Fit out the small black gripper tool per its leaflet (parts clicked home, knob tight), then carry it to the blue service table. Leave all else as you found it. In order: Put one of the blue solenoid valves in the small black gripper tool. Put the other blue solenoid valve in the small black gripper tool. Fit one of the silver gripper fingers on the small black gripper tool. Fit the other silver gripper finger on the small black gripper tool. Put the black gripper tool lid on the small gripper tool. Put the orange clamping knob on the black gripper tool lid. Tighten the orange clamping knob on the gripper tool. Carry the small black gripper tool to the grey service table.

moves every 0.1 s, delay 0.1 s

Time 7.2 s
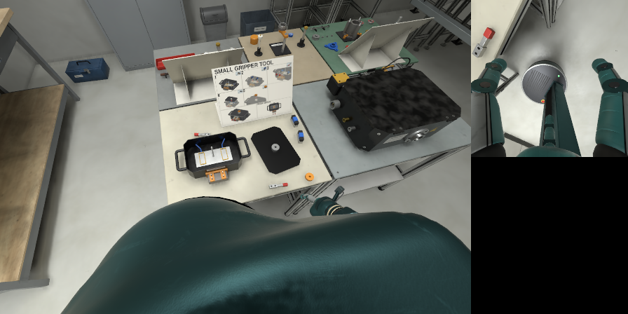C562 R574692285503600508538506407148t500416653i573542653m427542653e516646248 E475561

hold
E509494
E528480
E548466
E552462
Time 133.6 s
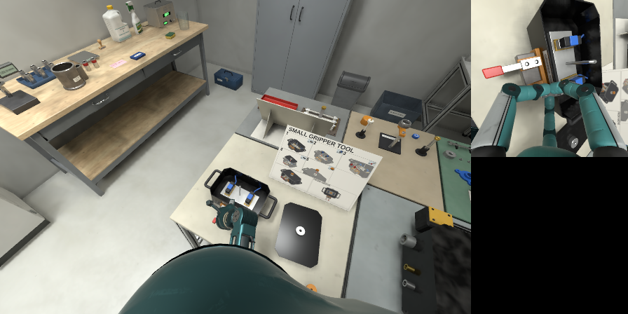C553 R496707333509580559592470527008t500494644i507504645m480511651e496653239 E488552

R500503500
hold
hold
R501503499
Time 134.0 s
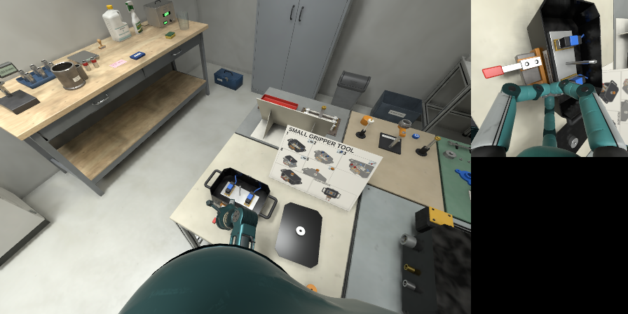C553 R496707332509580559592470527008t500494644i507504645m480511651e496653238 E488552

R502503499
R502503500500498500500
R501503502500497500500
R500503503
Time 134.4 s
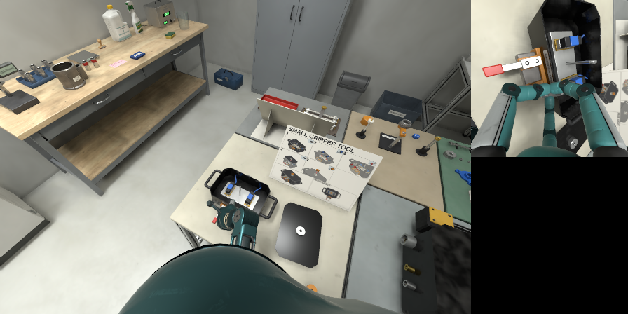C553 R497707333508580559591470529008t500494644i507504645m480511651e496653239 E488552

R499503504499501500500
R499503503500503500500
R498503502500504500500
R498503501500503501500
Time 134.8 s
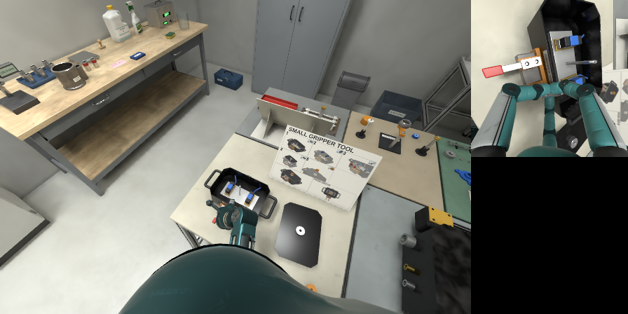C553 R496707333511580558592470525008t500494644i507504645m480511651e496653239 E488552

R498503500
R498503499500499500500
R498503498500496500500
R499503498500495501500
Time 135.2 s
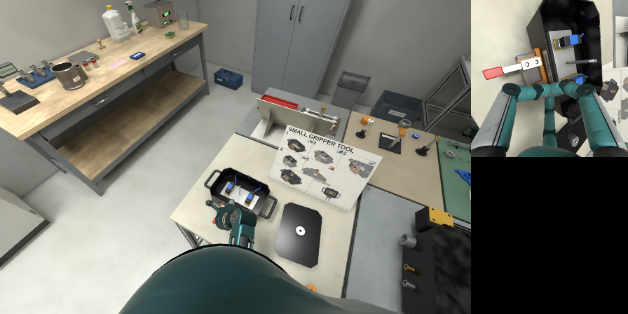C553 R496707332509580559591470528008t500494644i507504645m480511651e496653238 E488552

R501502499
R502502500
R503502501499502500500
R502502502
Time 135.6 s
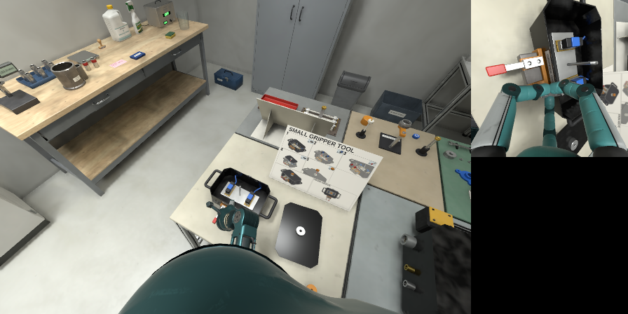C553 R497707332508580559591471528008t500494644i507504645m480511651e496653238 E488552

R500502503
R500502503500501500500
hold
R500502502
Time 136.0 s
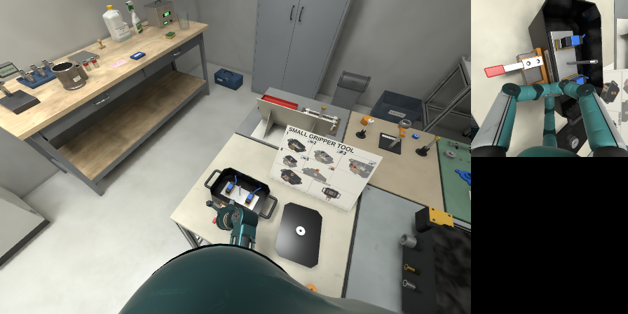C553 R496707332509581559592470527008t500494644i507504645m480511651e496653238 E488552

hold
hold
R500497502
R500493502
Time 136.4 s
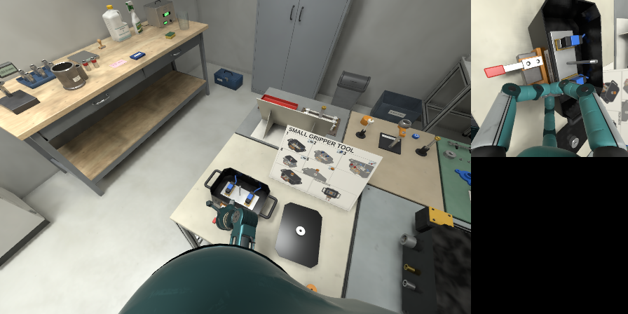C553 R496707332509581559592470527008t500494644i507504645m480511651e496653238 E488552

R500492502
R500494500
R500496499
hold
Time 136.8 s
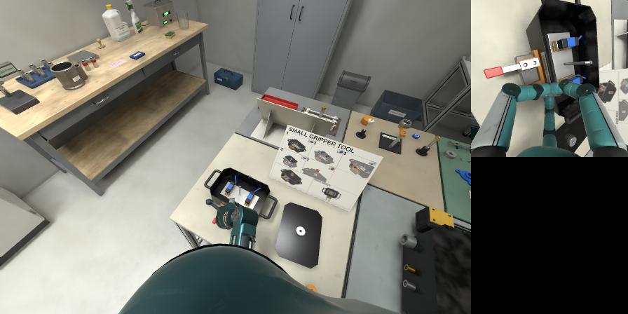C553 R496704332509581559592470527008t500494644i507504645m480511651e496653238 E488552

hold
hold
hold
hold
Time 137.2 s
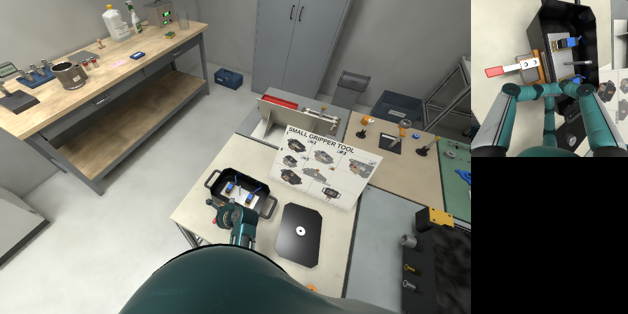C553 R496704332509581559592470527008t500494644i507504645m480511651e496653238 E488552

R500500500
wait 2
R499500499497499498500
R497501498494497497500
R495501497490496497500
R494502497487496497500
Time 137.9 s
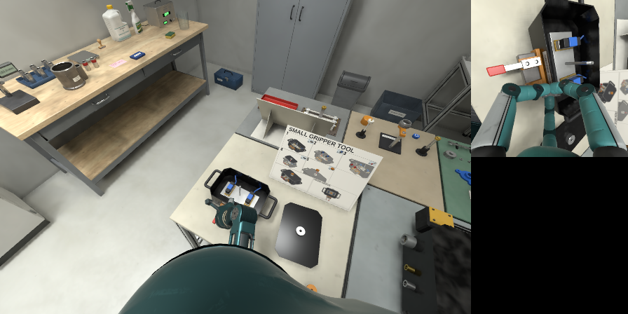C553 R495705331509585552590470533008t500494644i507504645m480511651e497653241 E488552

R495503499485497497500
R496503501484497497500
R497503502484496497500
R498503502485496497500
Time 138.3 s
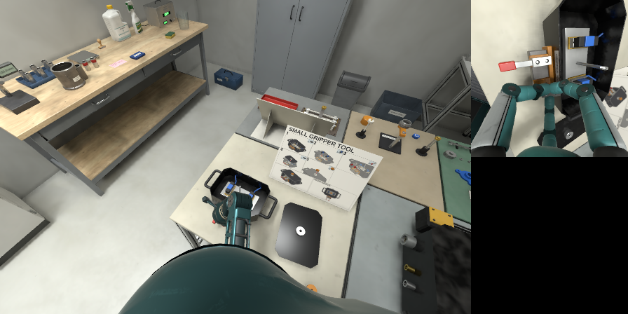C553 R493706330511594533586474543008t500494644i507504645m480511651e498652253 E488552

R499503501488496498500
R499502500491496499500
R500502499494497500500
R501501499497498500500
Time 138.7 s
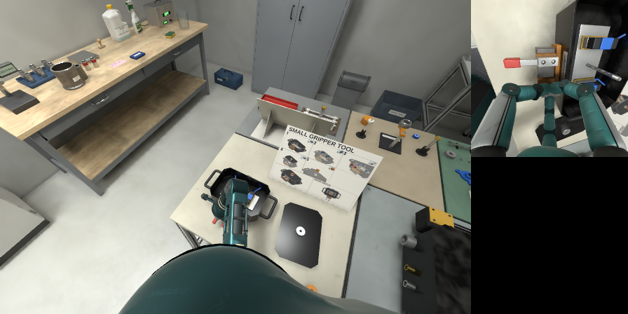C553 R493708330512597520583479551008t500494644i507504645m480511651e498650261 E488552

hold
R500500500
hold
hold
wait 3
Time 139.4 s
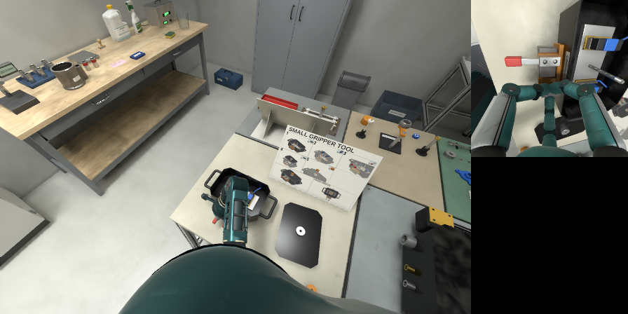C553 R493708330511597520583480552008t500494644i507504645m480511651e498650262 E488552

R500501500499499500500
R500503500
R500505500
R500506500
R500506500
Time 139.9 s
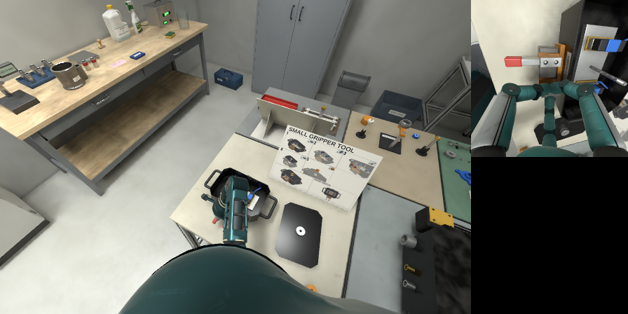C553 R493709330511598519583480553008t500494644i507504645m480511651e498650263 E488552

R500505500
hold
hold
hold
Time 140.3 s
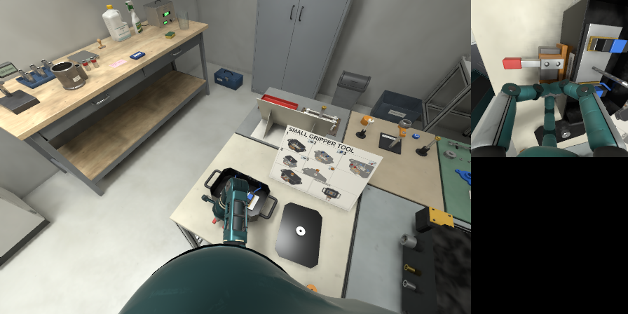C553 R493711330511598519583480553008t500494644i507504645m480511651e498650263 E488552

R500503500
R500506500
R500506500
R500505500
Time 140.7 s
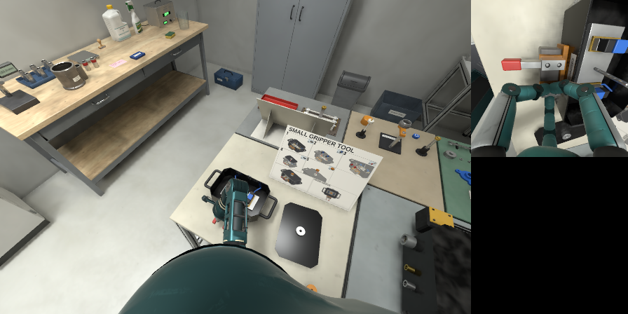C553 R493712330511597519583480553008t500494644i507504645m480511651e498650263 E488552

R500507500
R500509500
R500509500
R500509500
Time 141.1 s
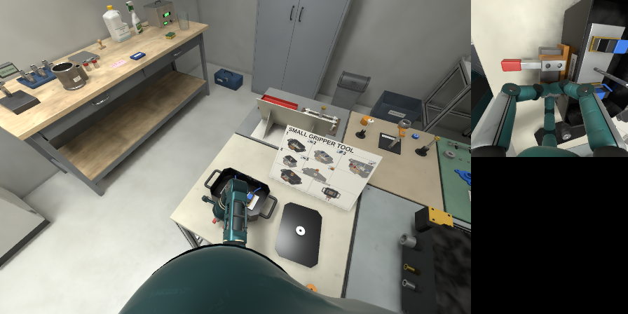C553 R493713331512597520583480553008t500494644i506504645m480511651e498650264 E488552

hold
R500509500
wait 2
R500507500
R500504500
R500502500
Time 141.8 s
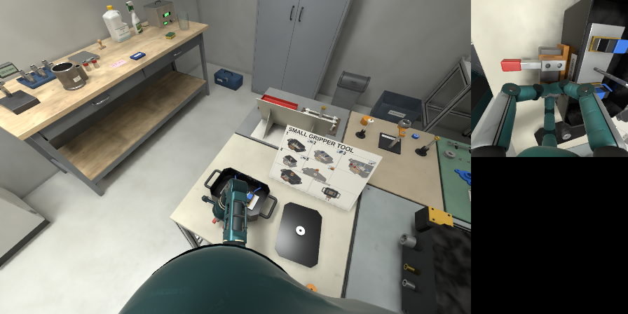C553 R493713331512597519583480553008t500494644i506504645m480511651e498650263 E488552

R500500500
R500499500500500501500
R500498500
hold
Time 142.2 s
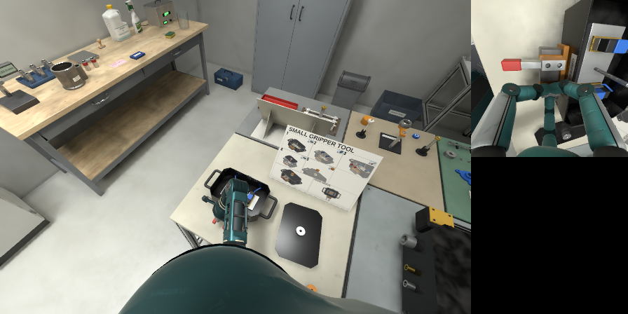C553 R493712330511598519583480553008t500494644i507504645m480511651e498650262 E488552

hold
R500499500t500508494i482489484m535480474
R500500500t500498501i494496496m522487488
R501500500t500486507i509505505m505497499
Rt500481508i515509507m498501501
Rt500480508i518510507m498501500
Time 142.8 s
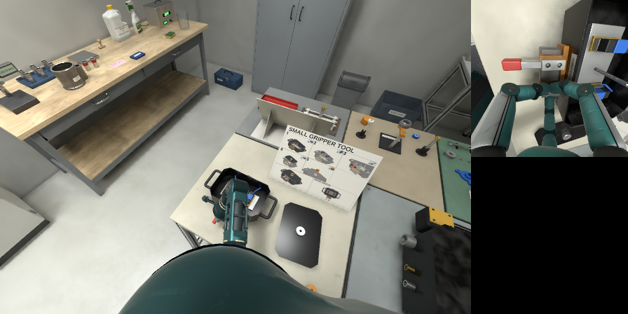C553 R494712330511598519583480553019t500483649i512507649m480512652e498650263 E488552

R500501500t500486505i511506504m497502501
Rt500497501i504502501m498501500
Rt500502499m499500500
hold
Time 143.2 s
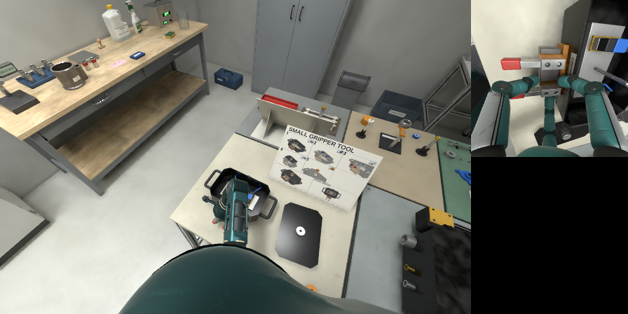C553 R494712330511598519583480553036t500473653i522513653m477513653e498650262 E488552

hold
R501492500503498501500
R502484500506496501500
R505481501510493502500
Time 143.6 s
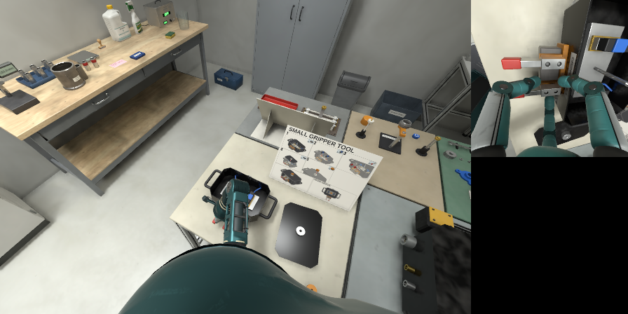C553 R494710330510597522582480554035t500474652i522513653m478513652e498651260 E488552

R508481501514490502500
R511483502516489501500
R513484504516489500500
R517486506515489498500
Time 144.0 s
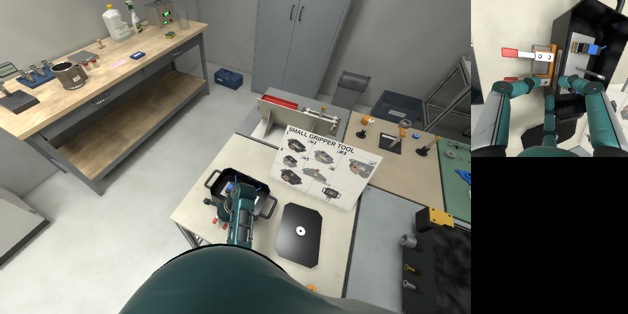C553 R497702331503591542574470560035t500474652i522513653m478513652e499652252 E488552

R521487506515489496500t500497500i503502500m497501500
R524489506515490494500t500491500i508504500m493504500
R527490505514490493500t500487500i511507500m489507500
R531493505512489491500
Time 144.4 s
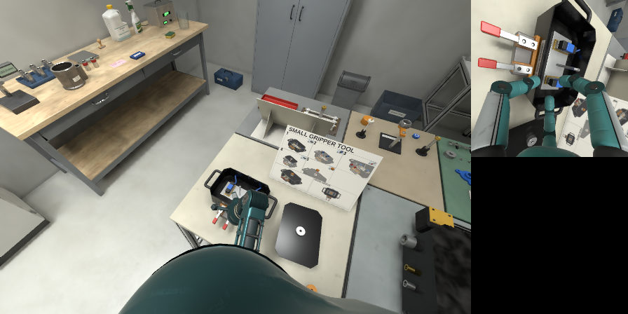C553 R508696335500578563560450562049t500467652i528516653m472516652e499653247 E488552

R535495504511488489500
R539499503509488487500
R542502501507488486500
R544506499504488486500
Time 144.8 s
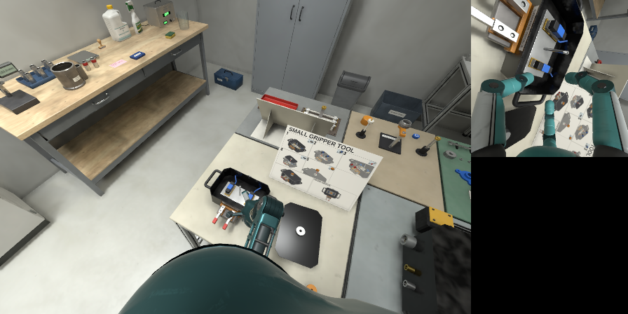C553 R522695336500569572542435563061t500461652i534519653m466519652e500653247 E488552

R544509497501488485500
R544512493498488485500
R543513491495488486500
R541515488492488487500
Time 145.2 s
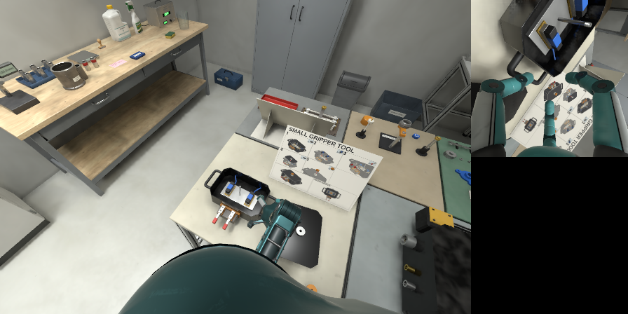C553 R542700333501570572512429569062t500461652i534519653m466520652e505652251 E488552

R539515487491487488500
R536515485490487489500
R533515484489487491500
R529514484488488492500
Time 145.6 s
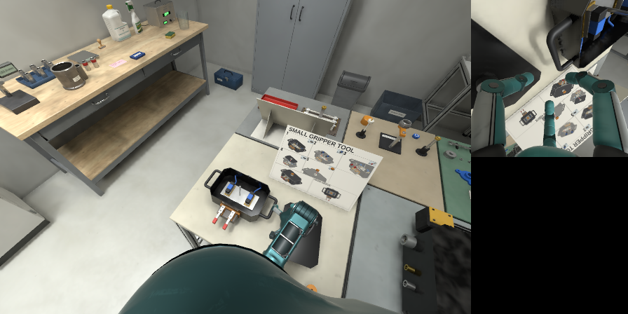C553 R556706327499578563490437577062t500461652i534520653m466520652e511650256 E488552

R526512484487488492500
R524511485486488493500
R521510485486487494500
R517508487486487495500
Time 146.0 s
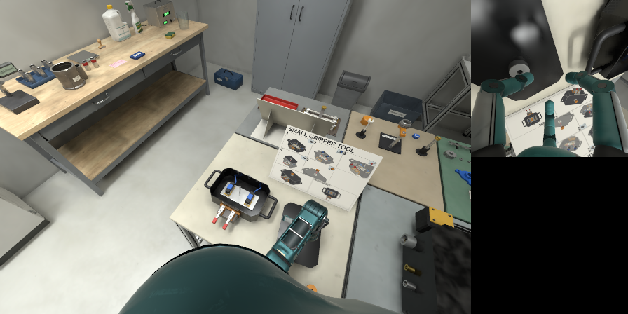C553 R568712319497589545467457584062t500461652i534520653m466520652e518648262 E488552

R515506488486487495500
R512505490487487496500
R509504492487487496500
R506503495487487496500
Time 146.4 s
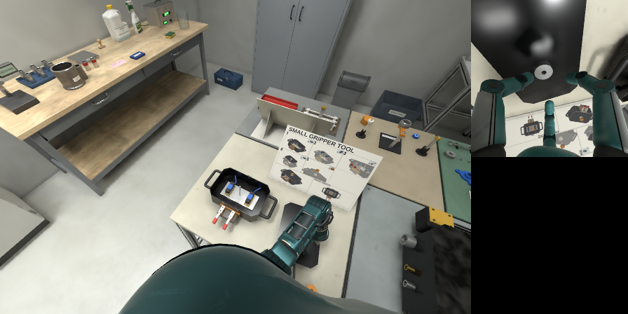C553 R573714315495596528451473583062t500461652i534520653m466520652e522645267 E488552

R504502498487486496500
R500502501487486496500
R498503504489486496500
R496505506491487496500
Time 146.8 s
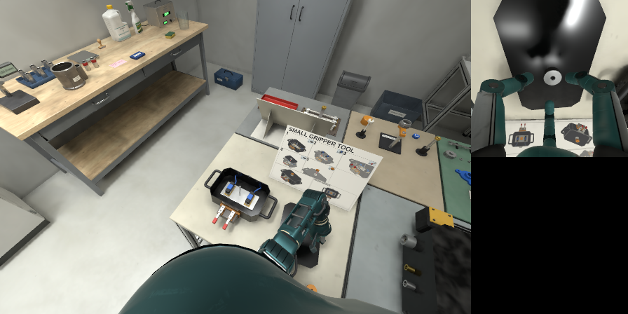C553 R574715314497600509434491575062t500461652i534520653m466520652e523642273 E488552

R494506506494490497500
R495507504496494498500
R497507502498497499500
R499505502
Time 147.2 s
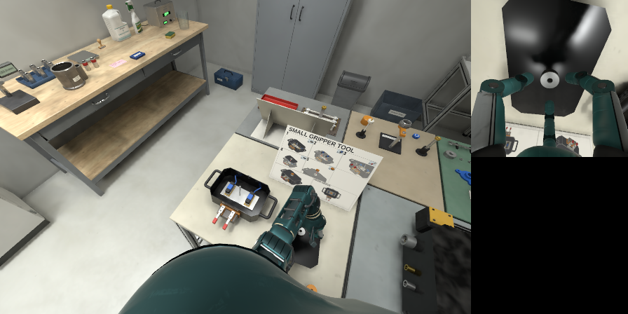C553 R573718315500600500425500566062t500461652i534520653m466520652e522641276 E488552

R499502501
hold
hold
hold
R500508499
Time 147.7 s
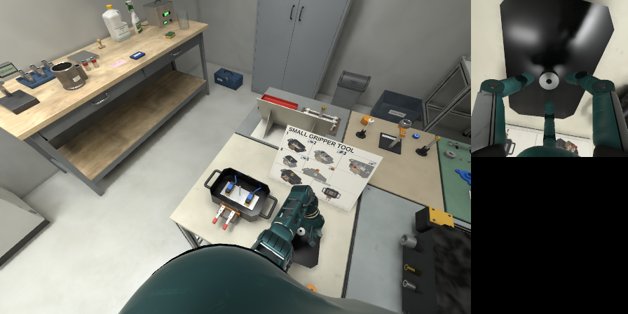C553 R572719316500600500424500566062t500461652i534520653m466520652e522641276 E488552

R501516499
R501517500500501499500
R501512501t500502500i497498500m502499500
R500507500t500504500i496498500m504498500
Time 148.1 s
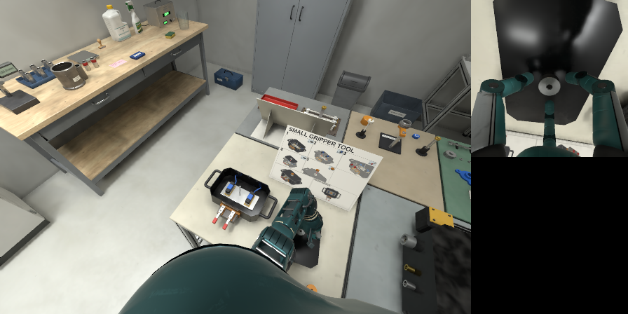C553 R572725315500600500425500566061t500461652i533519653m466520652e524639279 E488552

R500504500t500504500
Rt500508498i489494497m510494497
R500502500t500519494i475485490m524486490
Rt500527489i465480481m533481482
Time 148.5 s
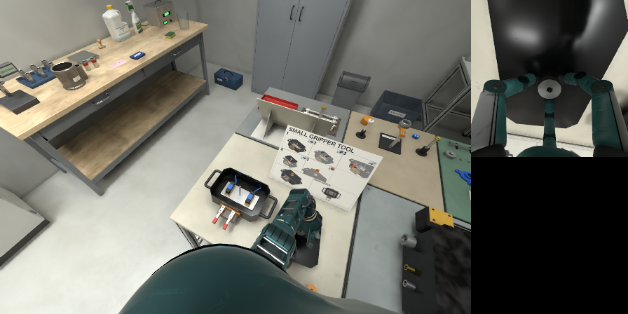C553 R573726316500600500425500566046t500468651i527516651m473516651e525638280 E488552

Rt500497503i504503503m495503503
Rt500499501i497498500m502499500
Rt500513495i481489491m518490492
Rt500527487i467481478m533481479
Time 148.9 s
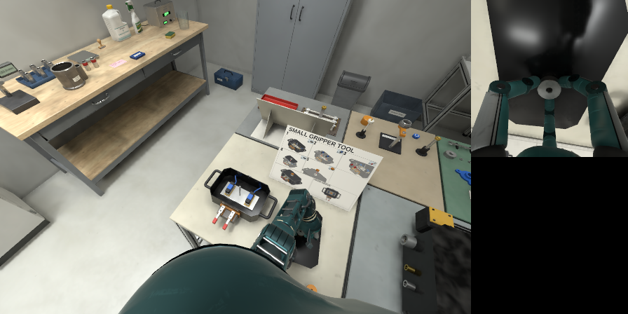C553 R572726316501600500425500566035t500473651i521512651m478513650e525638280 E488552

Rt500528485i465480475m535480475
R501496500
R500491500m533481476
R500485500
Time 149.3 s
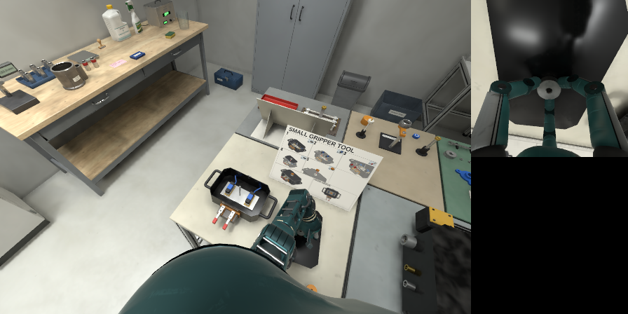C553 R572726315500600500425500566032t500475650i521512650m479512650e524639278 E488552

R500482500
R500485500
hold
hold
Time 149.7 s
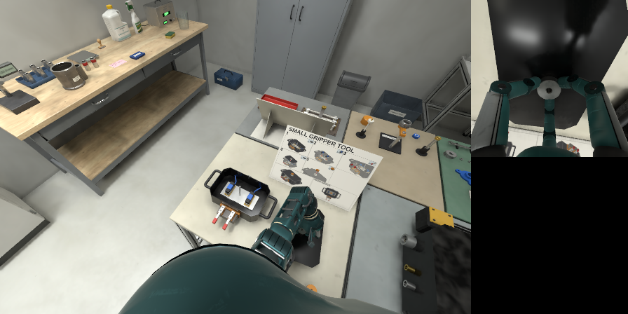C553 R572720315501600500425500566032t500475650i521512650m479512650e522641276 E488552

hold
hold
hold
hold
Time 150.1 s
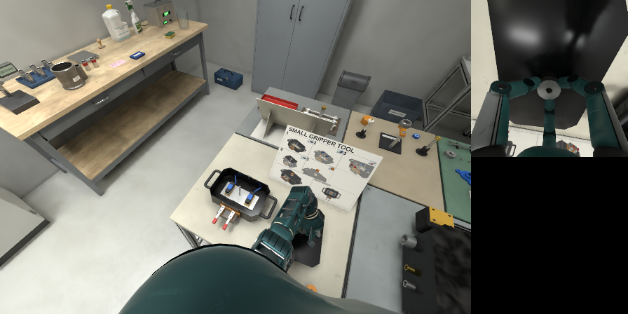C553 R572720315500600500425500566032t500475650i521512650m479512650e522641276 E488552

R500488505502497500500
R501478513504494499500
R498469523507489499500
R493466531508484499500
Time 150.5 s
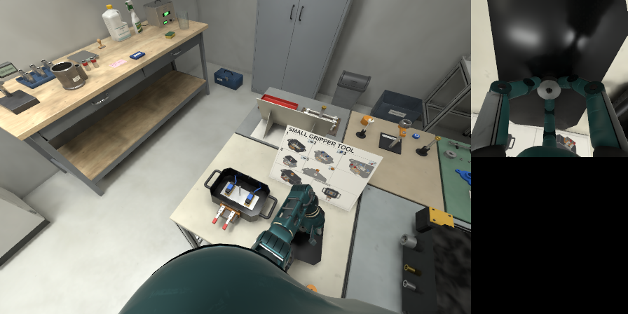C553 R573715319501600504421499562032t500475650i521512650m479512650e520642275 E488552

R487466534508482498500
R481468535507481498500
R475472533506481499500
R470475532505481500500
